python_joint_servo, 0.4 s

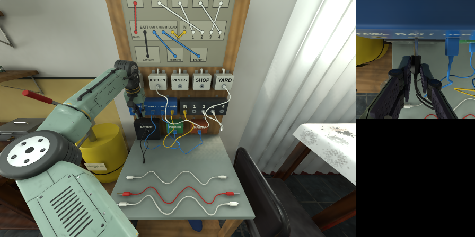R joints -62 108 76 76 -101 -95 -18, 807 205 248, 24 0 -97, 1 -100 0, 15. Torso joints 607. Base. Head 0 33. Camera 245 0 578, 84 0 -54, 0 -100 0
arm.servo_j([-1.080, 1.892, 1.318, 1.329, -1.756, -1.651, -0.322])
arm.gripper.move(0.015)
torso.move(0.607)
base.move(0.000, 0.000, 0.000)
head.move(0.000, 0.570)

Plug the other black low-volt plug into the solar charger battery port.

arm.servo_j([-1.052, 1.891, 1.325, 1.288, -1.745, -1.652, -0.306])
arm.gripper.move(0.000)
head.move(0.001, 0.570)
